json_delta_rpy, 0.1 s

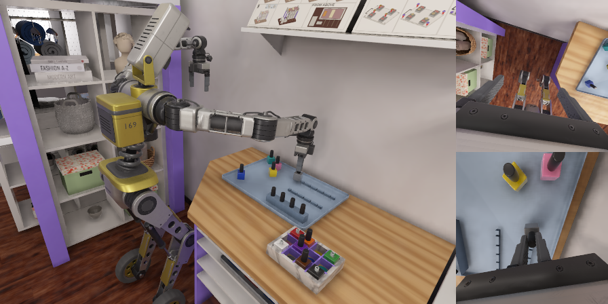R 503 -474 78, 0 0 -100, 94 34 0, 16. L 391 101 334, 0 0 -100, 0 -100 0, 110. Base. Camera -453 -981 628, 64 64 -43, 72 -69 5

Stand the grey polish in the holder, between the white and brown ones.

{"right": {"position": {"x": -6.9, "y": -3.8, "z": 15.3}, "rotation": {"roll": 0.0, "pitch": 0.0, "yaw": -0.5}, "grip": 0.00}}
